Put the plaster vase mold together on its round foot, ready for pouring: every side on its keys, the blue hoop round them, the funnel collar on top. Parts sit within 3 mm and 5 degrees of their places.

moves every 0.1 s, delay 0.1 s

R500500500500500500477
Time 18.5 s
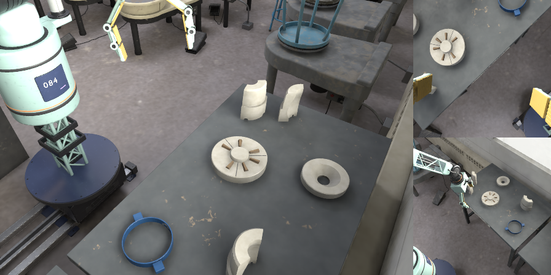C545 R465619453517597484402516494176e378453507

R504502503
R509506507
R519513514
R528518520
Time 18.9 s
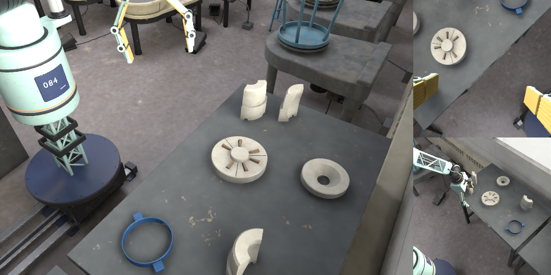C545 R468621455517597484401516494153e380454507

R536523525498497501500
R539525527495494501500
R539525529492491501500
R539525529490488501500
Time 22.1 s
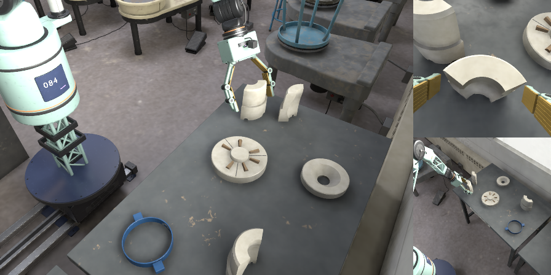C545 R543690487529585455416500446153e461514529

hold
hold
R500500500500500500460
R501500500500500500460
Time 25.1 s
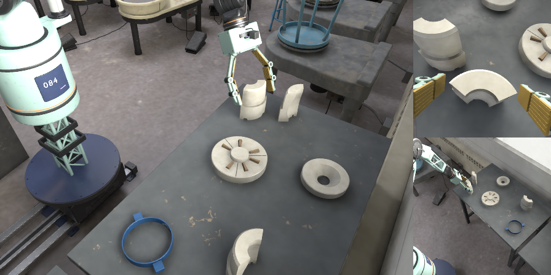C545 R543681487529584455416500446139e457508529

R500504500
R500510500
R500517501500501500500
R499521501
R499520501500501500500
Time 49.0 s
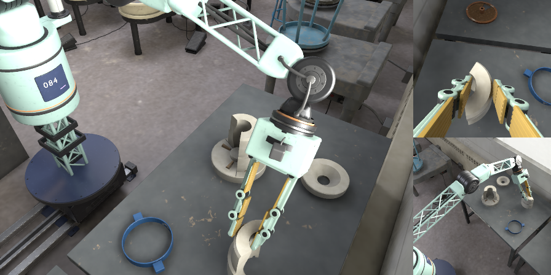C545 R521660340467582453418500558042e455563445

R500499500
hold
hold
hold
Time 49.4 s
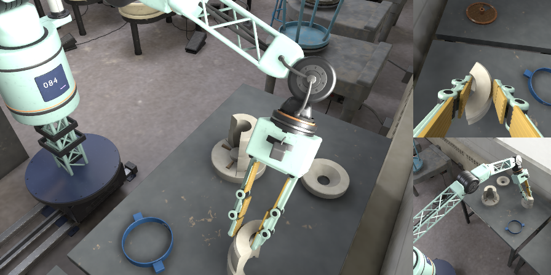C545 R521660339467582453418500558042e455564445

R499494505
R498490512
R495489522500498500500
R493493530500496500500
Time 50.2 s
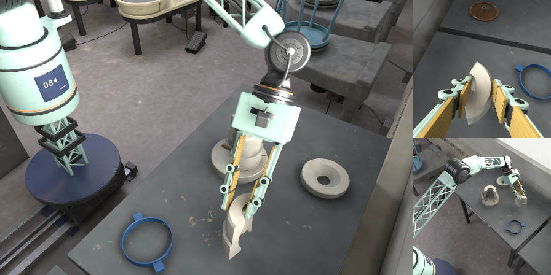C545 R517656357474581447412502547042e451536456

R488495547503487502500
R487494551503485502500
R487494554502484502500
R487495556502484502500
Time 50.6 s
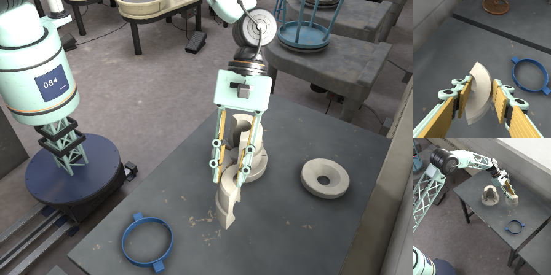C545 R512655378486581443403502526042e444515469

R489496557503484503500
R492496557503484503500
R498497557502484502500
R504498557502484502500
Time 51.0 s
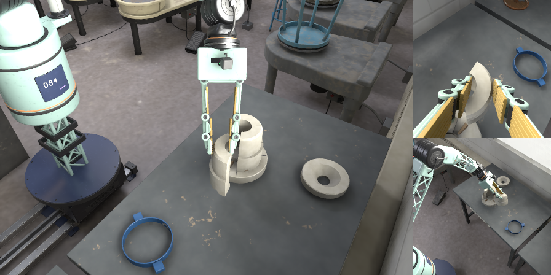C545 R508654402501581441400501500041e437498483

R510500554502487502500
R514503547502491502500
R514508532501496502500
R511510517
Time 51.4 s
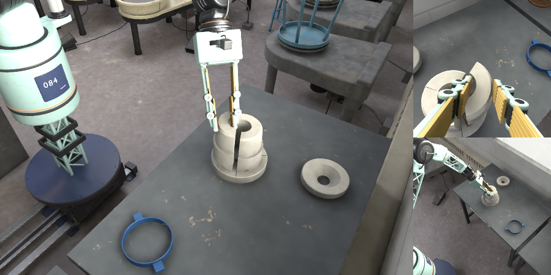C545 R512654423510582443402499482041e436492495

R507507505501500500500
R503501501
R500497500500499499500
R500498500
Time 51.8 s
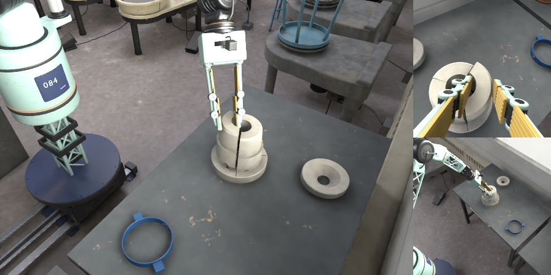C545 R514657426509582444402499482041e439494497

R500499500
R501500500
R502503500
R503506500500499500500
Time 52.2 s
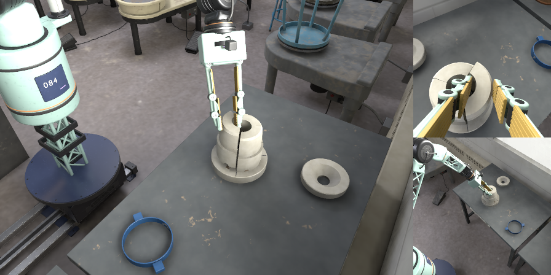C545 R515657426510582443402499482041e439494497

R502508501
R501508501
R500506501
R500504500
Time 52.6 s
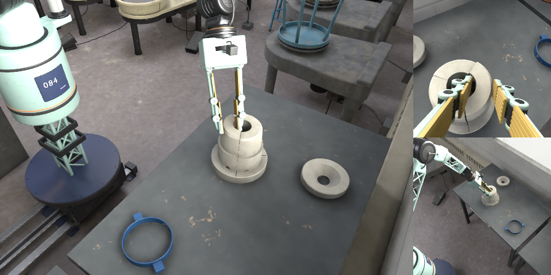C545 R516661426510582443402499481041e441496496

R500501500
hold
hold
R500501500500500499512
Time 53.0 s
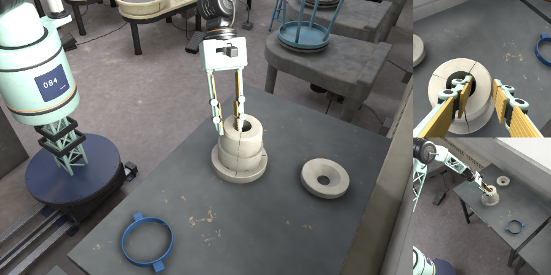C545 R516662426510582444402499481041e441497496

hold
hold
hold
R499498500
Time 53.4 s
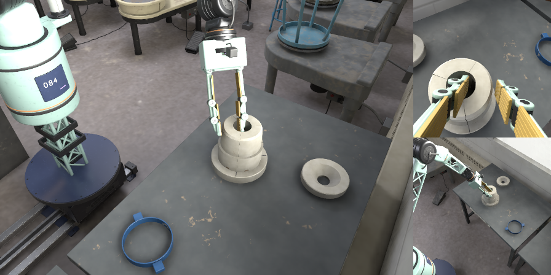C545 R516662426510582444402499481054e441497496

R499491502
R498482505500500500540
R495470505500500500540
R490464500500500501540
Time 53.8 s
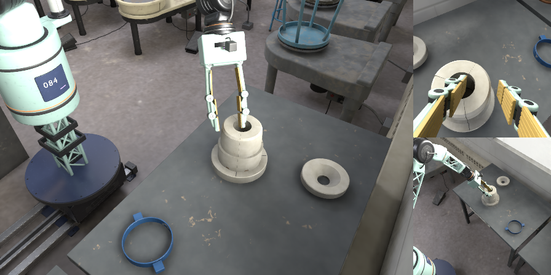C545 R515657427511582444402500481070e439494497

R481465484500501501540
R472475469500501500540
R467489458499502500540
R467499455498502499540
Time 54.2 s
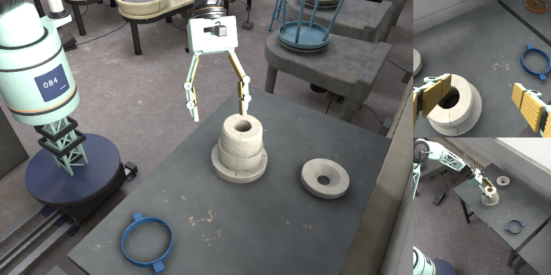C545 R506644419510582443402500481127e429485496

R469509455497503500540
R467514455497503500528
R468518457496503500500
R467522458496503500500
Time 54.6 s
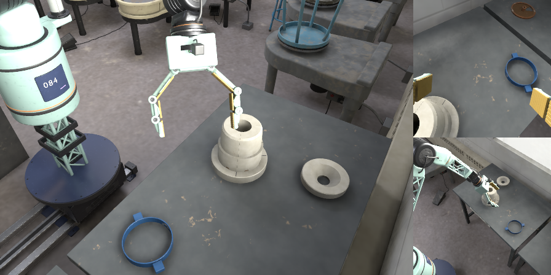C545 R492648400509580441401500485176e423485485

R468525461497502500500
R468526462497502499500
R468529463
R469530464498501500500
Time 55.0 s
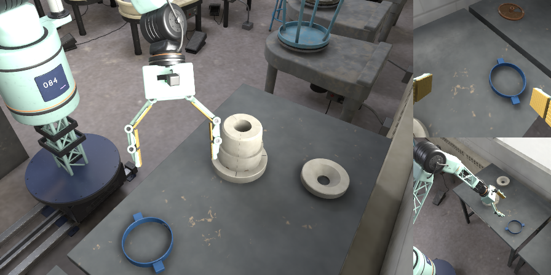C545 R479658384508578438401501488176e422490472

R469530465
R470531466
R472532468
R476530471
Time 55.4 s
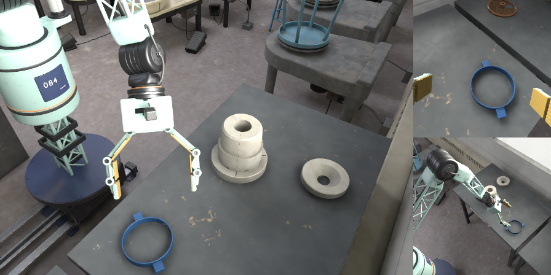C545 R466671369508577437401500488176e421498457

R484524479
R491517487
R497508495
hold
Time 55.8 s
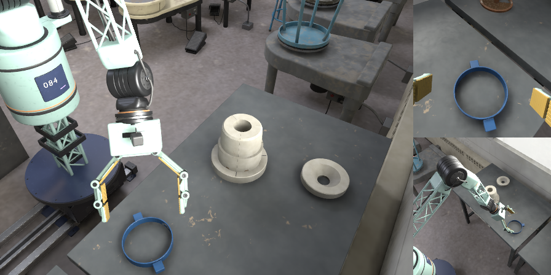C545 R460680361508577437401500488176e420506446

R500500500
hold
R500501500
R501506499
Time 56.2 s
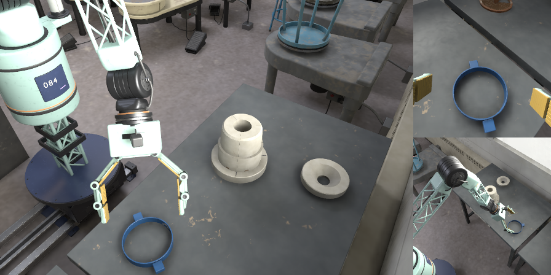C545 R460681361508577437401500488176e420507446

R501512496
R501521492
R501526490
R501527490
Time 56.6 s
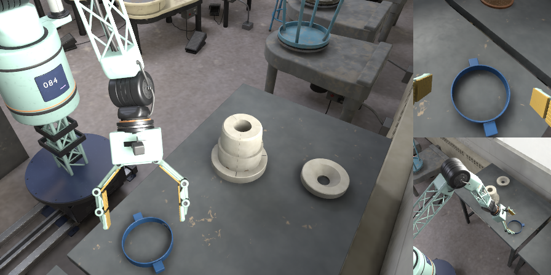C545 R460687359507577437401500489176e422511443

R500524492
R500517494
R501512496
R500506498
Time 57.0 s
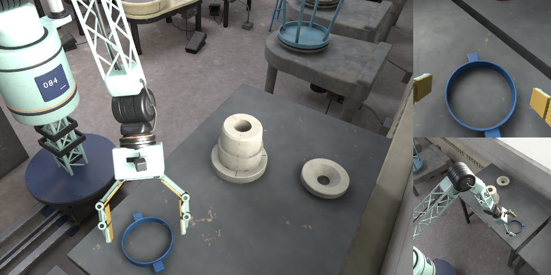C545 R460696355507577437401500488176e425520438

hold
hold
R500500500500500500460
R500500500500500500460
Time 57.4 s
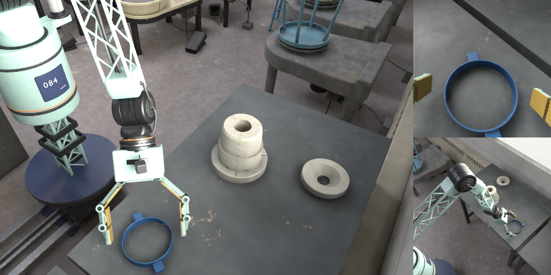C545 R460697355508577437401500488176e425521437

R500500500500500500460
R500500500500500500460
R500500500500500500460
R500500500500500500460
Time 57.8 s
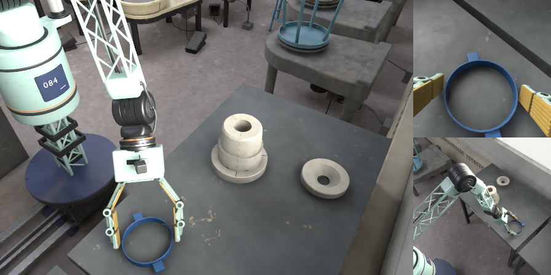C545 R460697355507577437401500488137e425521437

R500500500500500500460
R500500500500500500460
R500500500500500500460
hold
R500500500500500500490
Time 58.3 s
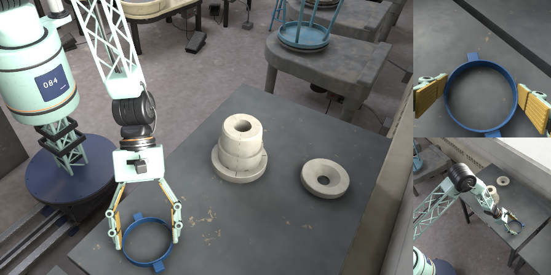C545 R460697355507577437401500488131e425521437

R500500500500500500490
R500499500500500500490
R500493500
R500485500
R500475501
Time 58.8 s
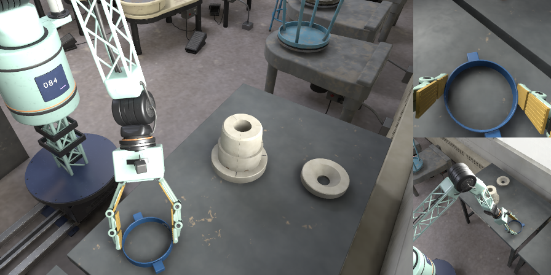C545 R461696355508577436401500488131e425520438

R500470500
R500473500
R500482500
R500492500
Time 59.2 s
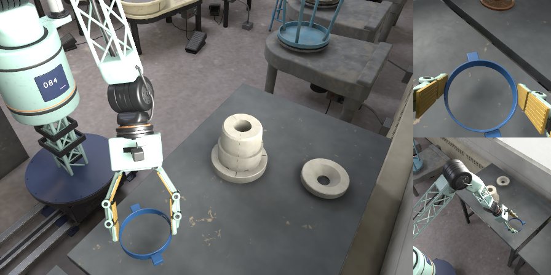C545 R460685355508577437401500488131e421512442

hold
hold
hold
R503493503
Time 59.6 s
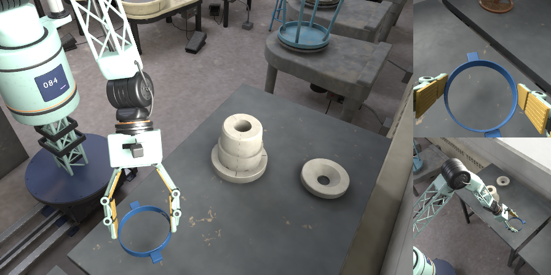C545 R460683355507577437401500488131e420510442

R507486508
R515480518
R523478526
R528476533
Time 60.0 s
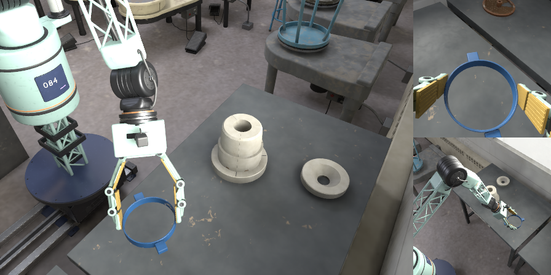C545 R465677360508577437401500488131e420506447

R530473535
R530473536
R531474535501499500500
R531475536501497500500
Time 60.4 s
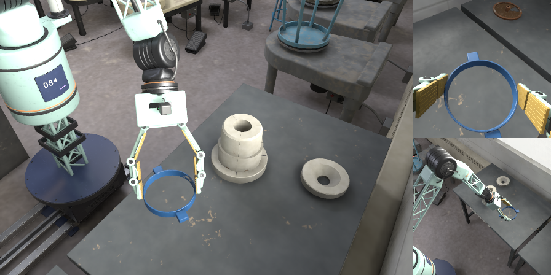C545 R477666375507577436401500488131e424499461

R532475536501495500500
R533477536500494500500
R533479537500494500500
R534482537500494500500
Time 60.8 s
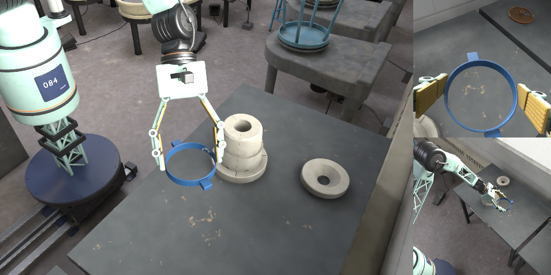C545 R491656390511577437402499482131e426492474

R535485538501493499500
R537489538501493499500
R537492538501493499500
R538495539500493500500
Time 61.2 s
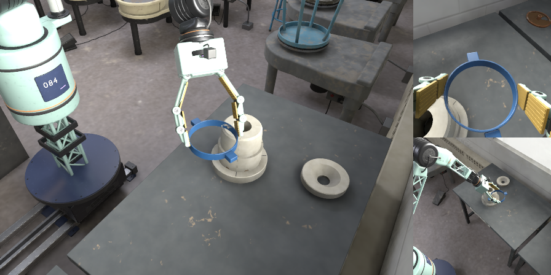C545 R505651406517577439404500473131e429489486

R537498538500494499500
R535502535500495499500
R531504531501496499500
R523507522501497499500
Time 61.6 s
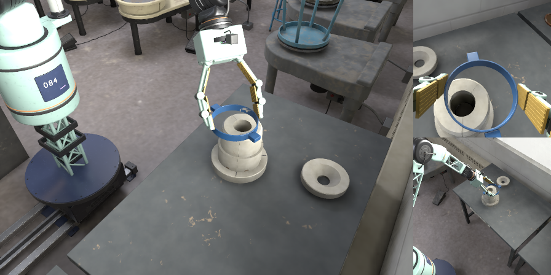C545 R520650421521577440406499466131e435491495

R513509513
R506506505
hold
hold
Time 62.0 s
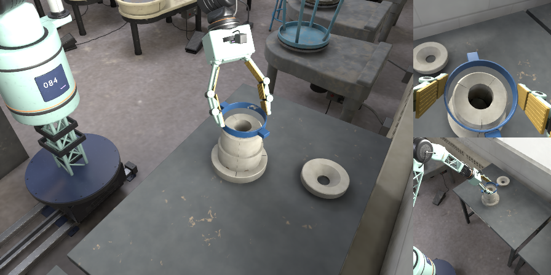C545 R526653426523577440406500465131e439494499

hold
R499507499
R499515499
R500524499
